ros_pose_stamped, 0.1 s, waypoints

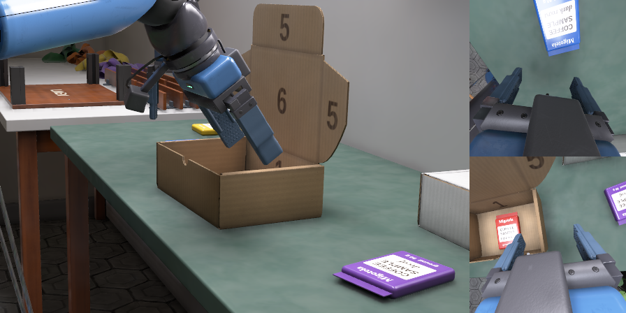R 403 -129 118, 57 4 -82, 5 -100 -1, 94. L 463 297 90, 0 -1 -100, 91 -42 0, 94. Base. Camera 9 -995 300, 39 90 -21, 92 -39 2
right_pose: {position: {x: 0.4026, y: -0.1292, z: 0.1176}, orientation: {x: -0.954, y: -0.021, z: -0.299, w: 0.014}}
right_gripper: {position: 0.0940}
left_pose: {position: {x: 0.4630, y: 0.2972, z: 0.0901}, orientation: {x: 0.844, y: 0.537, z: -0.002, w: 0.003}}
left_gripper: {position: 0.0936}
base: {forward: 0.0000, left: 0.0000, turn_left: 0.000}

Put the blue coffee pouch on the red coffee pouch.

right_pose: {position: {x: 0.4023, y: -0.1298, z: 0.1183}, orientation: {x: -0.954, y: -0.019, z: -0.298, w: 0.013}}
left_pose: {position: {x: 0.5017, y: 0.3623, z: 0.0851}, orientation: {x: 0.757, y: 0.653, z: 0.000, w: 0.002}}
base: {forward: 0.0003, left: 0.0000, turn_left: 0.000}
